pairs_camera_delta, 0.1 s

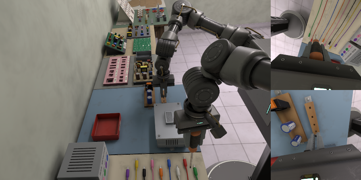R 157 27 1132, 10 79 61, 99 -6 -9, 8. L 173 155 609, 10 79 61, -99 16 -5, 29. Camera 782, -10 -79 -61

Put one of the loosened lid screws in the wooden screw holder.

R: position x=+1 y=+10 z=+7 grip=-7 | L: position x=+0 y=+0 z=+0 rotation rx=+0.0 ry=-0.1 rz=+0.0 grip=-29
